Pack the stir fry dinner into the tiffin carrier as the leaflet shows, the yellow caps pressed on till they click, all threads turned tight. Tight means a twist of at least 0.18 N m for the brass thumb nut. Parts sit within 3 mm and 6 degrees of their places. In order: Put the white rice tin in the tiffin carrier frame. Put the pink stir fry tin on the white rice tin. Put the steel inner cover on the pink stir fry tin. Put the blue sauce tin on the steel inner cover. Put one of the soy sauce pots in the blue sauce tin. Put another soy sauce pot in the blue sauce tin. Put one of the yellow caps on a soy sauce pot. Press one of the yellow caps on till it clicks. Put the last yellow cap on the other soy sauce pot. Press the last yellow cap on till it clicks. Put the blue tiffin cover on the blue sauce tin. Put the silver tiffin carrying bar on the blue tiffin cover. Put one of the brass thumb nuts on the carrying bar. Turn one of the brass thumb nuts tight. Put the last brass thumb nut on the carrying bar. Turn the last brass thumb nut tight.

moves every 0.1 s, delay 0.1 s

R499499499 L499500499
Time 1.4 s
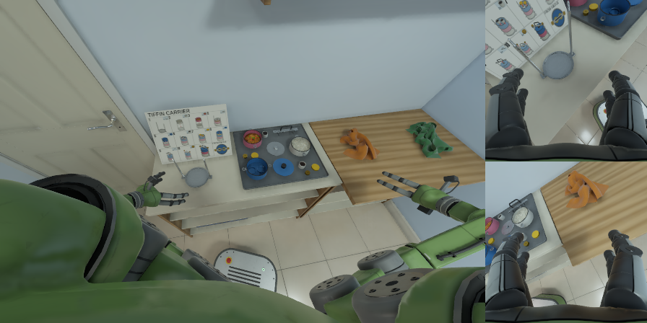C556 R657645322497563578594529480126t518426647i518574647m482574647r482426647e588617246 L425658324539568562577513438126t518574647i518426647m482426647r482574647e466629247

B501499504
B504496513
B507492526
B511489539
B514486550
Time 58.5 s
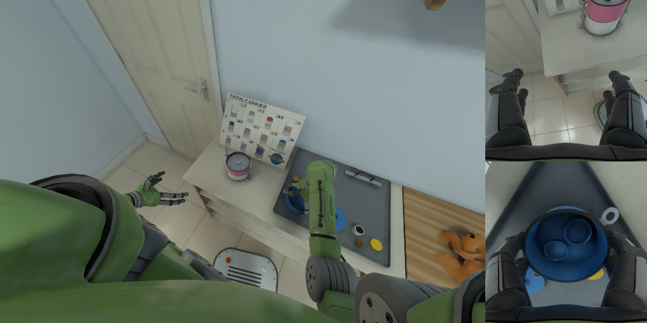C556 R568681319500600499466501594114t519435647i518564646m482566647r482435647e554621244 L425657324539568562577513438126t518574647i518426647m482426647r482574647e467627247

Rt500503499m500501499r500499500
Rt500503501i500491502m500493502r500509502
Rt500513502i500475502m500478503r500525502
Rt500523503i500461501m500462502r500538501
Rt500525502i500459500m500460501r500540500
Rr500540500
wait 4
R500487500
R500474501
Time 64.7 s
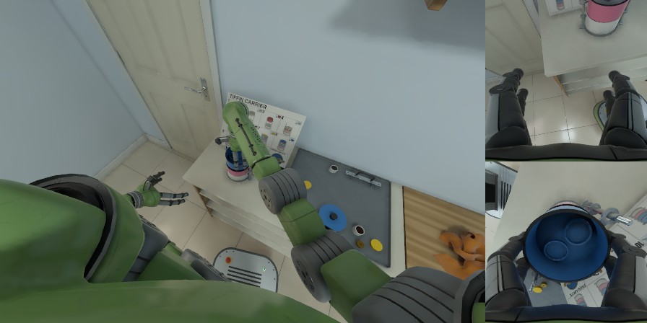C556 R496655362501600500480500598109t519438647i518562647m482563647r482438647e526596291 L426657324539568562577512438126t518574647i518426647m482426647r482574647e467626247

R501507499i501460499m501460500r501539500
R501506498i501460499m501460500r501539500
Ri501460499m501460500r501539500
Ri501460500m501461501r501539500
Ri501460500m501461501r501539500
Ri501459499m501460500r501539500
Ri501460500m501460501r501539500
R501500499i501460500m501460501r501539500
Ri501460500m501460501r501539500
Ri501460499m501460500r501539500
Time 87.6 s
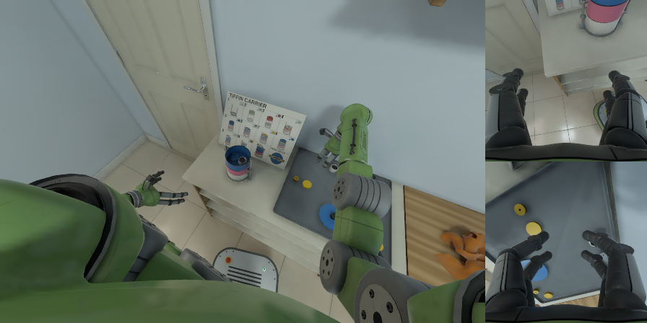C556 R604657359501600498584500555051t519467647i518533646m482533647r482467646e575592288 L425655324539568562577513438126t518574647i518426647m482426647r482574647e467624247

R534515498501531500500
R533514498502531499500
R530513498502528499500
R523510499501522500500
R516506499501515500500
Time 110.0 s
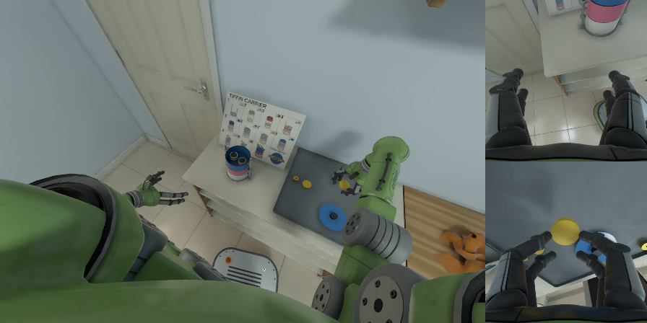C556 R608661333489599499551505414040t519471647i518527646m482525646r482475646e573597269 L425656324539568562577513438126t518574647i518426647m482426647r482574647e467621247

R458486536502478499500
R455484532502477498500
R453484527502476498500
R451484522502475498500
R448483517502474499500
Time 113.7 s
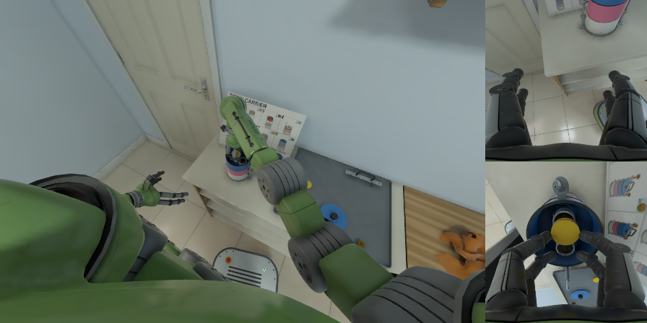C556 R497651362507600494563500578040t519471647i518527646m482525646r482475646e524587295 L426656324539568562577512438126t518574647i518426647m482426647r482574647e468621246

R496501501
R498502502
R499502501
R500503499
hold
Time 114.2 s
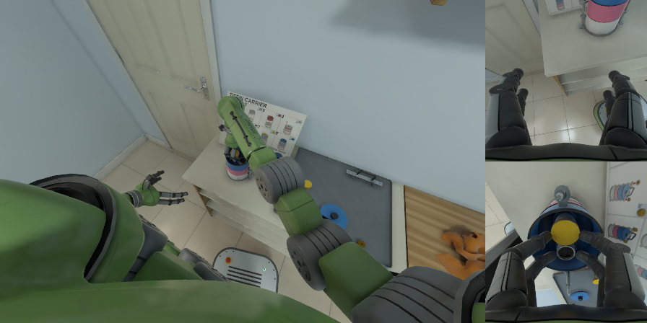C556 R496651363507600495563499578040t519471647i518527646m482525646r482475646e523587296 L426655324539568562577512438126t518574647i518426647m482426647r482574647e468620246

R501502499
R500502500
R500502500499500499500
R500501500498500497500
R500500499497500497500
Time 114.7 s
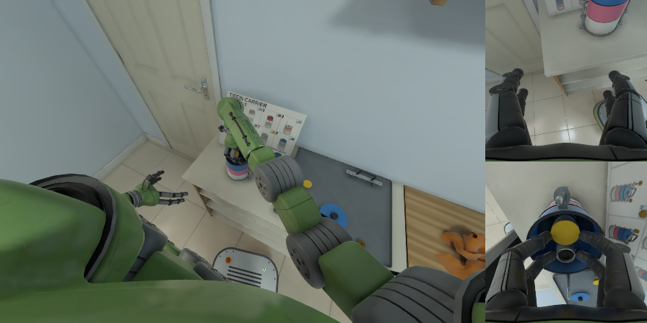C556 R495653363508599494563500578040t519471647i518527646m482525646r482475646e523587296 L426655324539568562577512438126t518574647i518426647m482426647r482574647e468620246

R500500499497500497500
hold
hold
hold
Rt500502500i500499500
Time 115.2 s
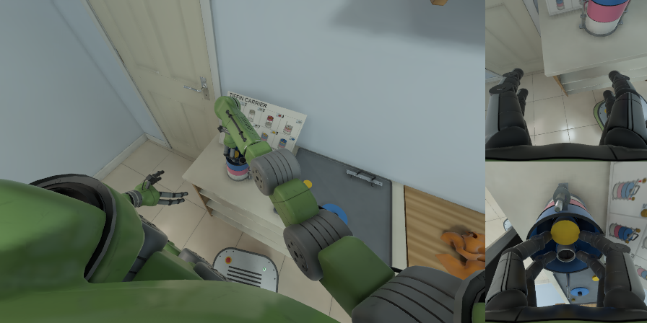C556 R495653363512599491563500578040t519471647i518527646m482525646r482475646e521584299 L426655324539568562577512438126t518574647i518426647m482426647r482574647e468620246

Rt500499500i500499500
Ri500501500m500501500r500499500
Rt500498500i500502500m500502500r500498500
Rt500498500i500503500m500503500r500497500
Rt500498500i500503500m500503500r500497500
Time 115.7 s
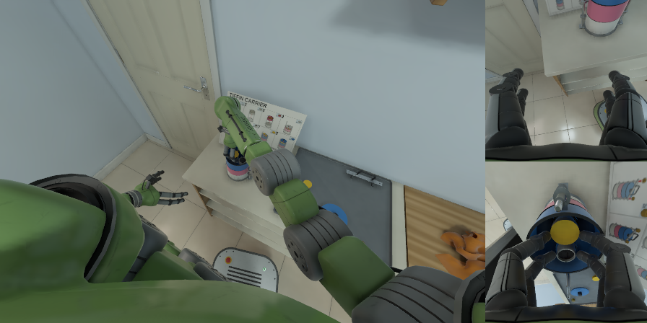C556 R495653363512599491563500578043t519469647i518528646m482526646r482473646e521584299 L426655324539568562577512438126t518574647i518426647m482426647r482574647e468620246

Ri500504500
Ri500504500
R501497499i500504500
R501493499i500504500
R500492499e499500501
R498494500i500499500m500502500r500498500e497502503 Le499501500
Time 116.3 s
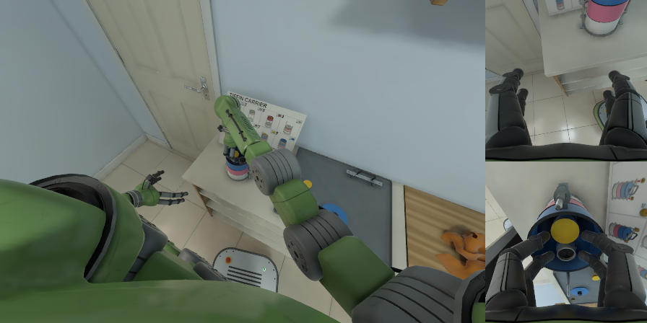C556 R495651363512599491563500578049t519468647i518532646m482528646r482471646e521584299 L426655324539568562577512438126t518574647i518426647m482426647r482574647e468621246

R497496500m500503501e497500504 Le499499500
Rt500501500i500499501r500498501e498498503
hold
Rm500501500r500499500
Rt500506500i500495500m500494500r500506500
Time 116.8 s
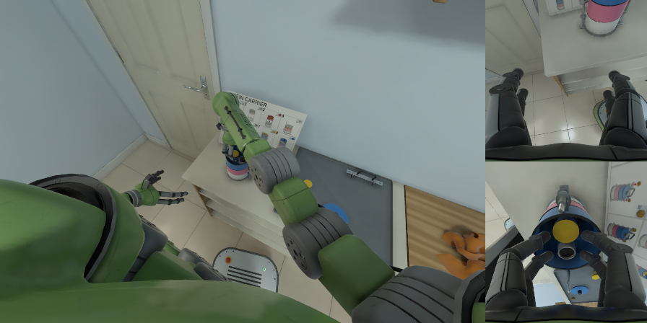C556 R494649364512599491563500578047t519469647i518532647m482531647r482469647e520583300 L426654324539568562577512438126t518574647i518426647m482426647r482574647e468619246

Rt500511500i500489500m500488500r500511500
Rt500513500i500488500m500488500r500512500
Rt500502500i500494500m500496500r500505500
Rt500510497i500487496m500487496r500514496
Rt500504500i500497500m500497500r500503500
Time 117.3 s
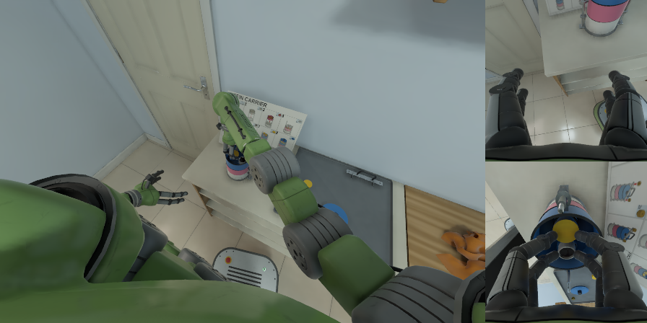C556 R494649364512599491563500578022t519481647i518519646m482518646r482482646e520583300 L426654324539568562577512438126t518574647i518426647m482426647r482574647e468619246

Rt500506498i500492498m500492498r500508498
Rt500515493i500478490m500478490r500521490
R501501499t500499501i500501501m500501501r500498501
R501504499
R501506499
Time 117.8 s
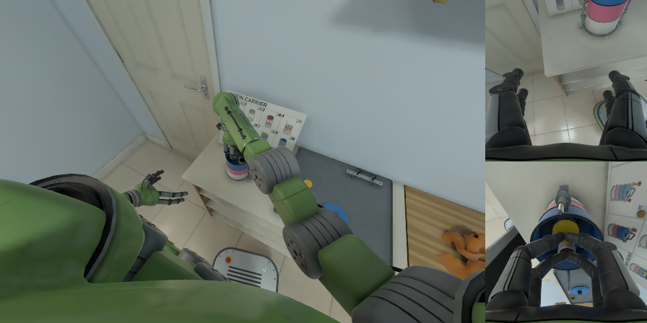C556 R494650364512599491563500578008t519488645i518511645m482511645r482488645e520583300 L426654324539568562577512438126t518574647i518426647m482426647r482574647e468619246

R501506498
R501510498t500496501
R502512498499500499500t500495502i500505502m500501500
R502514498t500494502
R502517497i500506503
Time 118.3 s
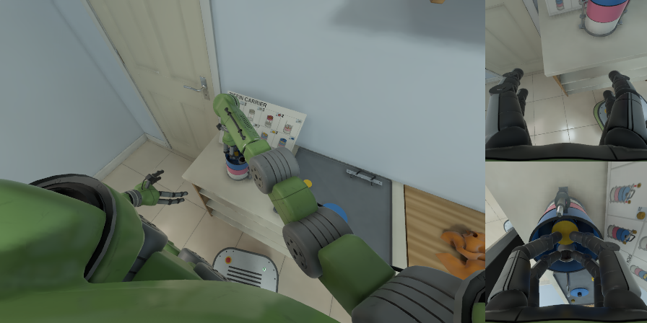C555 R494651366511599492563499578010t518487645i518513645m482516646r482484647e520584302 L426654324539568562577513438126t518574647i518426647m482426647r482574647e468620248

R502518497t500493503i500507503
R502518497
Rt501492504i500508504
Ri500509504
Rt501491504i500510504
hold
Rt501490505i500511505
R502513497i500512505
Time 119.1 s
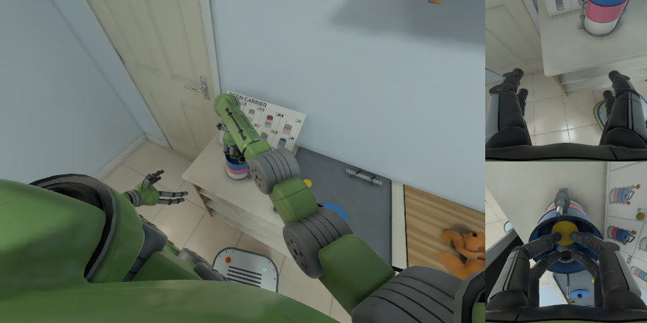C555 R494651366510599493563499578010t518487645i518513645m482516646r482484647e520584302 L425654325539568562577513438126t518574647i518426647m482426647r482574647e467620248

R502502497t501489505i500513505
R501489497t501481504i500521504m500506500r500494500
R501474497t501481502i500521503m500507500r500493500
R501464497t500494499i500507499
R501465496t499505498i500495498
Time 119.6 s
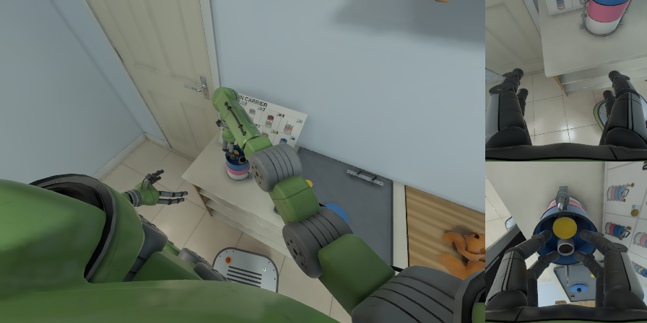C556 R494643364512599491563500578048t519468649i518532650m482521646r482479647e520580299 L426654324539568562577512438126t518574647i518426647m482426647r482574647e468619246

R502473496t499508498i500491498
R502482498t500506498i500493498
R501490499t500503499
hold
hold
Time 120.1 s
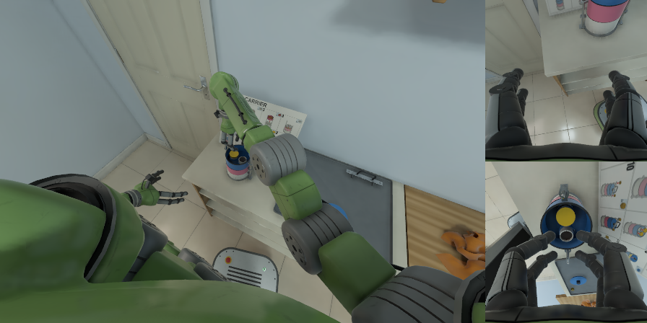C556 R494633364512599490563500578031t519477647i518523646m482523647r482477647e520572300 L426654324539568562577512438126t518574647i518426647m482426647r482574647e468619246

hold
R501499498
hold
hold
hold
R512491496500496500500t500494500i500506500m500506500r500494500 Le500494500
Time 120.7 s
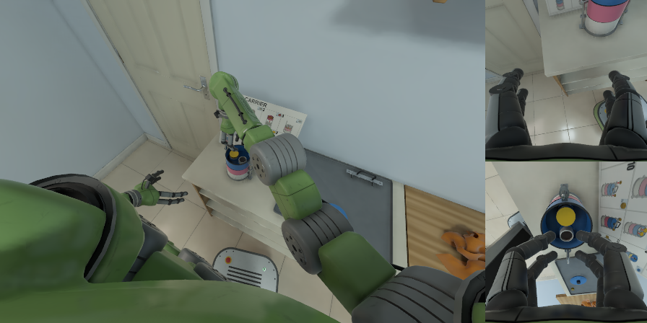C556 R494633364512599490563500578031t519477647i518523646m482523647r482477647e520572300 L426654324539568562577512438126t518574647i518426647m482426647r482574647e468619246

R525484493500492500500t500489500i500511500m500512500r500488500e514512491 Le500493500
R540487489501488501500t500489500i500512500m500512500r500488500
R552496487500485501500t500493500
R557500486500483500500
R557507486499483499500
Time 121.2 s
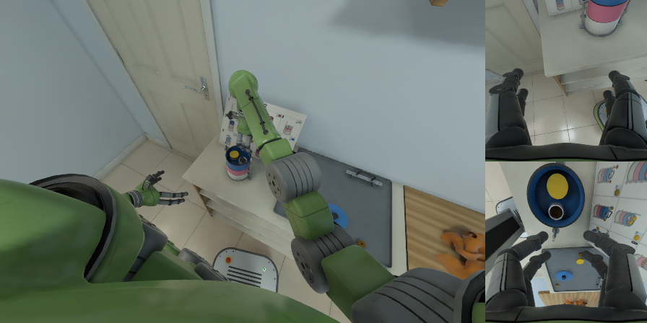C556 R512629360512599494546499589054t519465647i518535646m482535647r482465647e529579293 L426655324539568562577512438126t518574647i518426647m482426647r482574647e468619246

R556514486499483499500
R554519487499484499500
R552525487499485499500e523526480 Le500499500
R550529487500485499500
R548531488500485499500
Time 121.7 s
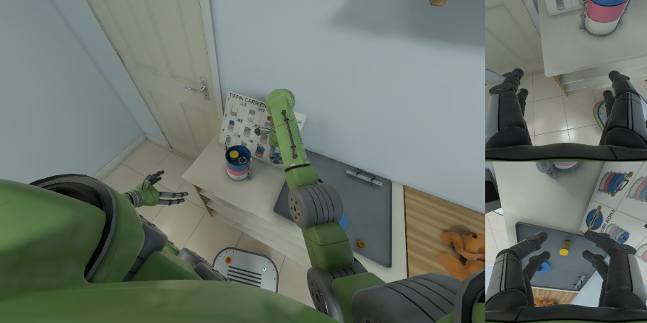C556 R544641353514599499515499599056t519464647i518536646m482535647r482464647e546596279 L426655324539568562577512438126t518574647i518426647m482426647r482574647e468618246

R548531488500485498500
R547531488500486498500
R546531488500486499500
R546531488500486499500
R546531488500486498500
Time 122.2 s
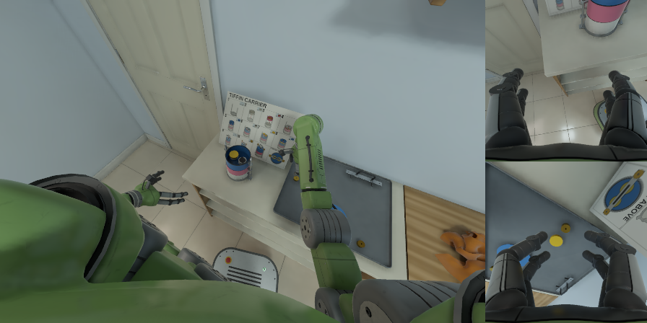C556 R567656348515599502490499600056t519464647i518536646m482535647r482464647e553609272 L425655324539568562577512438126t518574647i518426647m482426647r482574647e468618247

R541527490500487498500
R535523491500489498500
R525517493500492499500
R516511495500495499500
R508504498
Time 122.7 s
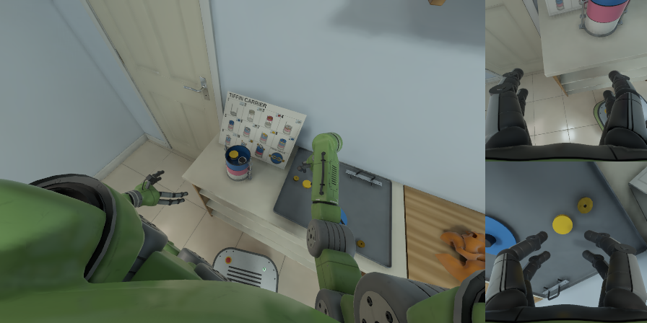C556 R585669344516599505471500596056t519464647i518536646m482535647r482464647e559618266 L425655324539568562577513438126t518574647i518426647m482426647r482574647e467618247

hold
hold
hold
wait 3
R499500499
R498500499
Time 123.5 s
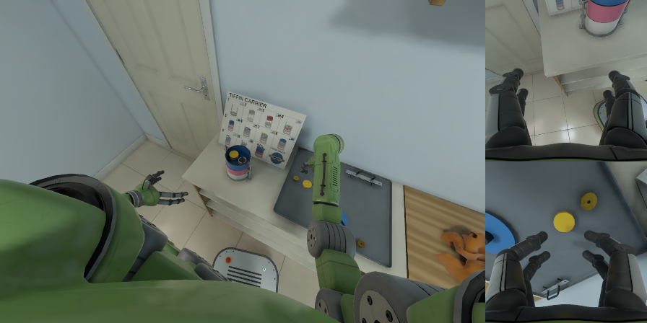C556 R587670343517598505470500595056t519464647i518536646m482535647r482464647e559619266 L425655324539568562577513438126t518574647i518426647m482426647r482574647e468618247

hold
hold
hold
R501512498501499500500e500499497 Le500494500
R502524497e500504496 Le500493500
R503526498
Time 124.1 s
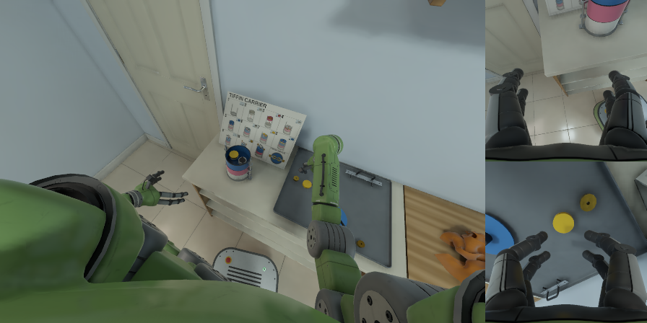C556 R586675343516598505469500595056t519464647i518536646m482535647r482464647e559621265 L425656324539568562577512438126t518574647i518426647m482426647r482574647e468618246

R503522499
R502516499
R502511499
R501505500
hold
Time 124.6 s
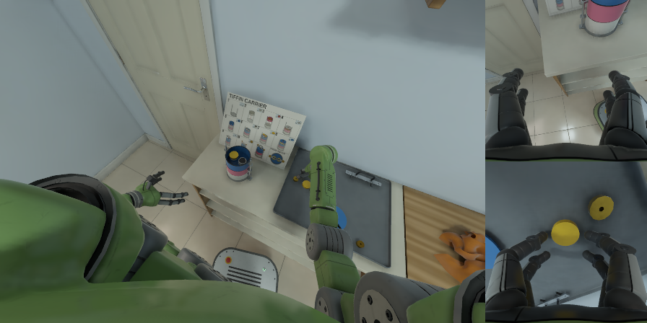C556 R588684343516598506469500595056t519464647i518536646m482535647r482464647e559623264 L425656324539568562577513438126t518574647i518426647m482426647r482574647e468618246

hold
Rt500503500i500497500m500497500r500503500
Rt500508500i500492500m500492500r500508500
Rt500502500i500498500m500499500r500501500
Rt500503500i500496500m500497500r500503500
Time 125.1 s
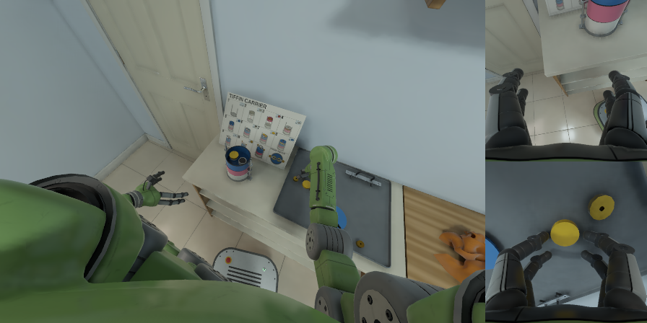C556 R588684343516598506469500595046t518468646i518530646m482530646r482470646e560623265 L425656324539568562577513438126t518574647i518426647m482426647r482574647e468618247

Rt500503499i500496499m500497499r500503499
Ri500497500
hold
Rt500502500i500498500
Rm500499500r500501500
Rt500501500i500498500
Rt500502500m500499500r500502500
Rm500499500
hold
Ri500497500m500499500
hold
Rt500502500m500499500
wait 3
R500486499
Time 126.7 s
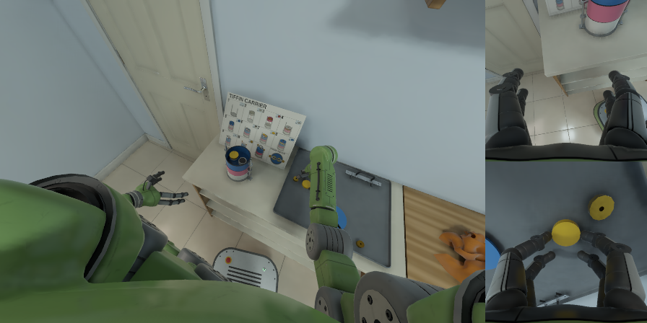C556 R588684343516598506469499595042t518471646i518529646m482526646r482473646e559623265 L425656324539568562577513438126t518574647i518426647m482426647r482574647e468618247

R499472500500499500500
R493467505499495500500i500497499m500499500r500501500
R484471511498491501500
R473473520497484501500
R464476526496477501500t500502500i500497500
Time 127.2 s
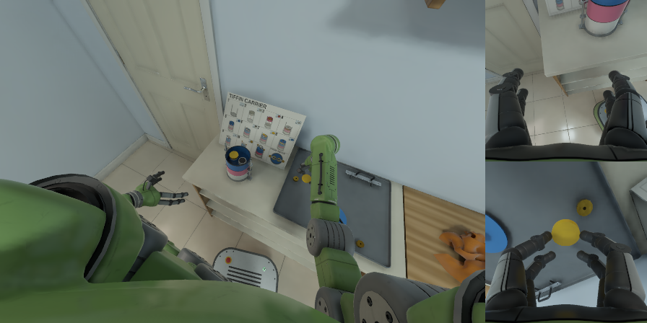C555 R581669348515599506456501590041t518471647i518529646m482525646r482474646e558617269 L425656324539568562577513438126t518574647i518426647m482426647r482574647e468618247

R458476528496474501500
R456476526497472502500
R455475523497471502500
R455474521497471502500
R454473519498470502500
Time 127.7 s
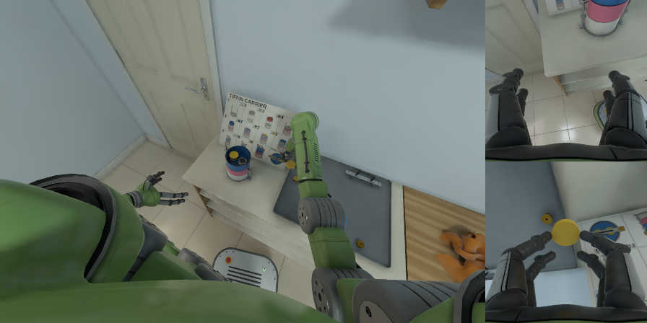C556 R560658361510599505420505559041t518471647i518529647m482525646r482474646e553610280 L425656324539568562577513438126t518574647i518426647m482426647r482574647e468618246

R453473517498469503500
R453474513498468503500
R453475510499468502500
R453478506499469502500
R453482503499469502500
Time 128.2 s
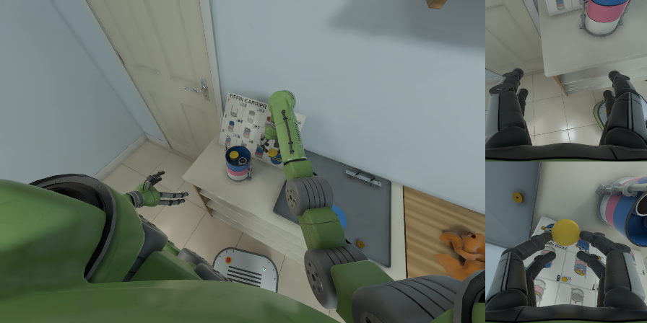C556 R531643369503600506400503498041t518471647i518529647m482525646r482474646e542598291 L425656324539568562577513438126t518574647i518426647m482426647r482574647e468618246

R454486499500468502500
R455491496501468503500
R455495492501468503500
R456498490501469502500
R460501488501472502500
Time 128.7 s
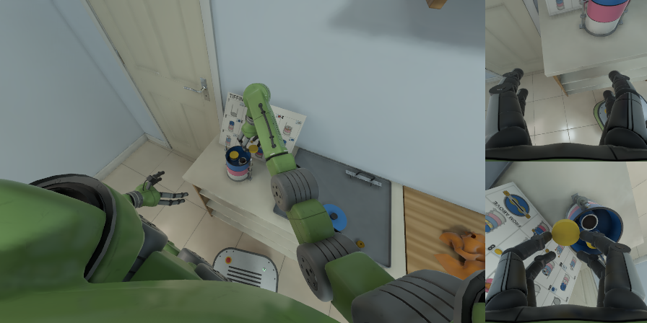C556 R508639368496600506416500446041t518471647i518529647m482525646r482474646e534595293 L426656324539568562577512438126t518574647i518426647m482426647r482574647e468618246

R466503487502476502500
R477514490501483502500
R489524494501491501500
R497525497
R500518498
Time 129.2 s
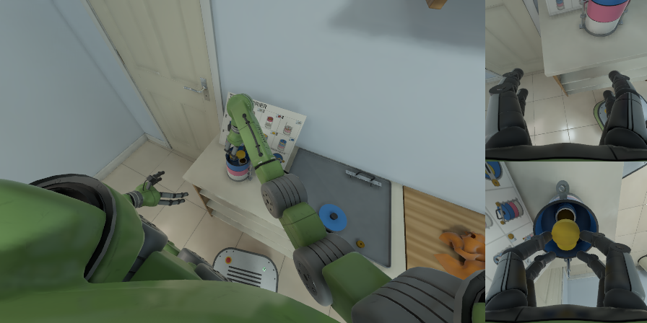C556 R495648363493600506437500422041t518471647i518529647m482525646r482474646e528602290 L426656324539568562577512438126t518574647i518426647m482426647r482574647e468618246

R501508499500500501500
R501502499
R501499499
hold
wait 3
R502499498
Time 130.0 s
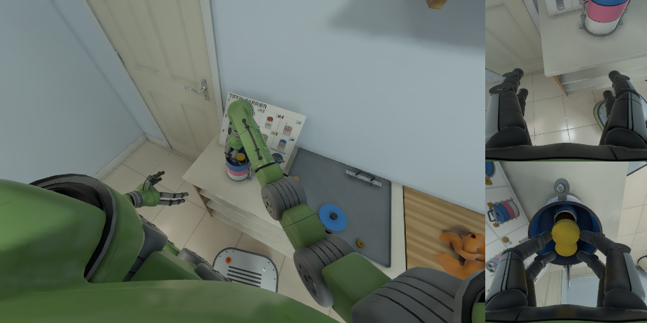C556 R495650363492600505437499422041t518471647i518529647m482525646r482474646e529603290 L426656324539568562577512438126t518574647i518426647m482426647r482574647e468618246

hold
hold
hold
R503501498
R505502497
R506502495
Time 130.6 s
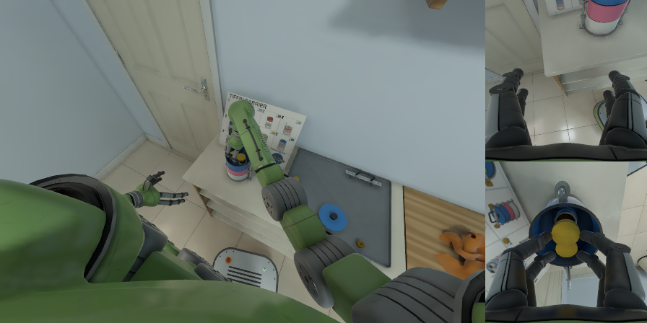C556 R496651363492600505437499422041t519471647i518529647m482525646r482474646e529603289 L426656324539568562577512438126t518574647i518426647m482426647r482574647e468618246

R505502495
R504502496
R503502497
R501502498
R501502499
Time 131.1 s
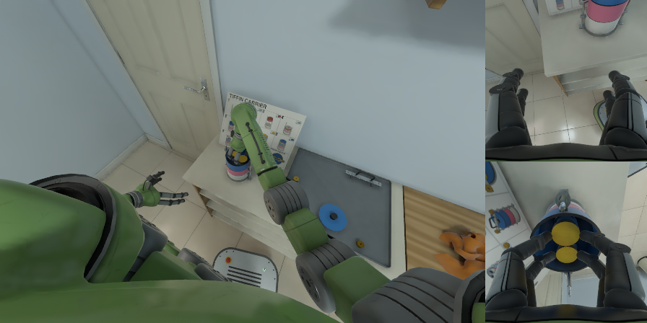C556 R498652362492600505437499422041t518471647i518529647m482525646r482474646e530605288 L426656324539568562577512438126t518574647i518426647m482426647r482574647e468618246

R501502498
R501502498
R501501498502501501500
R502501498503501503500
R502501498503500504500
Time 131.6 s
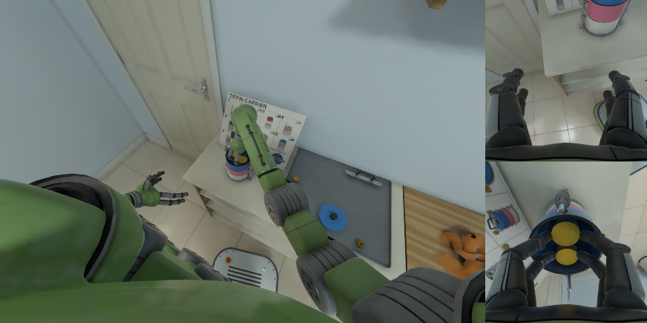C556 R498654361490599508437500423041t518471647i518529647m482525646r482474646e531607286 L426656324539568562577512438126t518574647i518426647m482426647r482574647e468618246

R502501498502500503500
R502501498502500502500
hold
hold
hold
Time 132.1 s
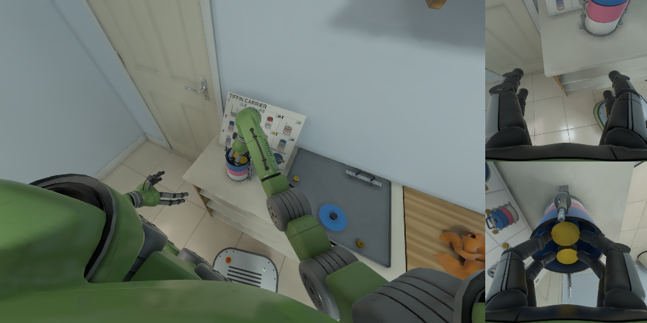C556 R498654361487599510437500422041t518471647i518528647m482525646r482474646e533609284 L426656324539568562577512438126t518574647i518426647m482426647r482574647e468618246

Ri500499500
Rt500501500i500501500
Rt500499500m500501500r500499500
Rt500498500i500502500m500502500r500498500
Rt500497500i500503500m500503500r500497500
Rm500503500r500497500
Ri500504500
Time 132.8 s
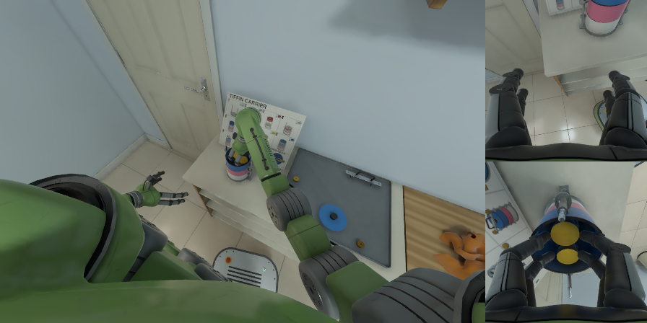C556 R498654361487599510437500423044t519469647i518529646m482527646r482472646e533609284 L426656324539568562577512438126t518574647i518426647m482426647r482574647e468618246

hold
R501497498i500505500
R501492497500500499500
R501491497t500506500i500495501m500496501r500504501
R501494499t500512500i500489501m500490501r500510501
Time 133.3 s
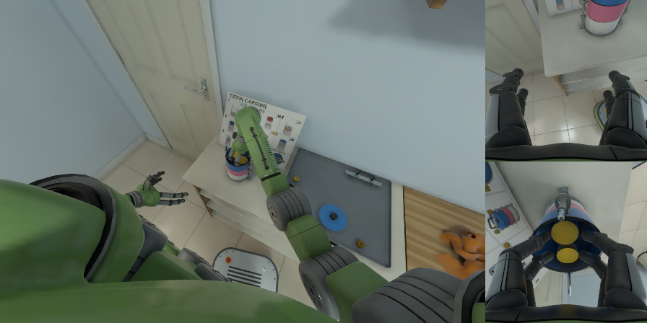C556 R498652361488599510437500423047t518469647i518532647m482528646r482471646e532608284 L426656324539568562577512438126t518574647i518426647m482426647r482574647e468618246

Rt500513500i500488500m500489501r500511501
Rt500505499i500495499m500496500r500504500
Rt500510497i500486496m500487496r500513496
Rt500503500i500497500m500497500r500503500
Rt500502501i500497501m500498501r500502501
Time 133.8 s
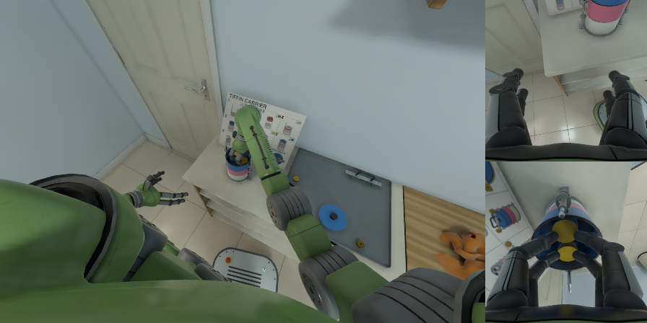C556 R498651361488599510437500423014t518485645i518515645m482514645r482486645e532608285 L426656324539568562577512438126t518574647i518426647m482426647r482574647e468618246

Rt500509497i500487495m500486495r500514495
R501501498t500500501i500499500m500501500r500500501
R501504499t500498501r500497501
R501506499i500507503m500508503
R501507499t500497501
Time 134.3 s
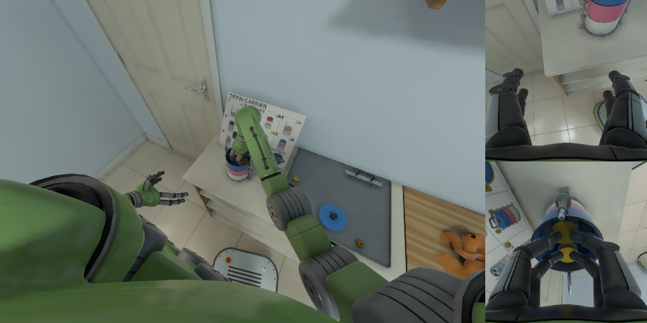C556 R498652361488599510437500423010t519487646i518513645m482514646r482486646e532608285 L426656324539568562577512438126t518574647i518426647m482426647r482574647e468618246

R501510498t500496501
R501512498t500495501i500504502
R501515498t500495502
R501517499t500494502i500505503
R501519499t500494503i500506503
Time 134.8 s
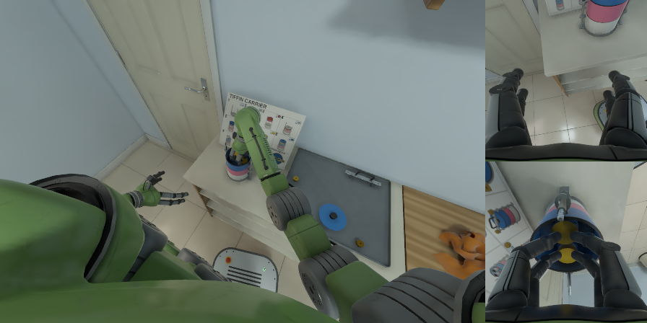C555 R498653362488599511437501423011t519487645i518513645m482516647r482484647e532609286 L426656324539568562577513438126t518574647i518426647m482426647r482574647e468618248

Rt500493503i500506504
Rt500494503i500505503m500498500r500502500
Rt500500501i500497500m500492497r500508497
Rt500505499i500491498m500487495r500513495
Rt500506498i500489497m500487495r500513495
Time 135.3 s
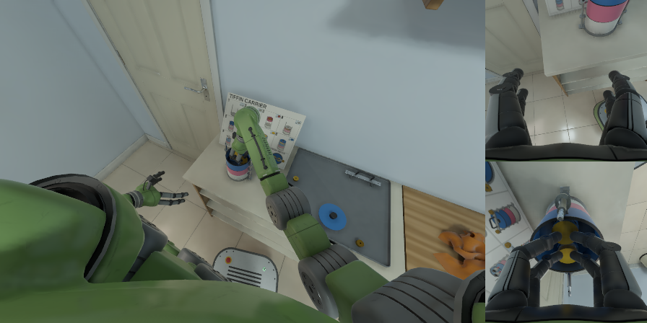C555 R498653363489599511437502423009t519487644i518513644m482509644r482491644e532609287 L426656325539568562577513438126t518574647i518426647m482426647r482574647e468618248

R501518498t500505499i500491498m500494498r500506498
R500509496t500501501i500498500m500499500r500501500
R499495495t500498503i500504502m500502501r500498501
R499478496t500497503i500505502m500503501r500497501
R499459498t500493503i500509503m500508502r500492502
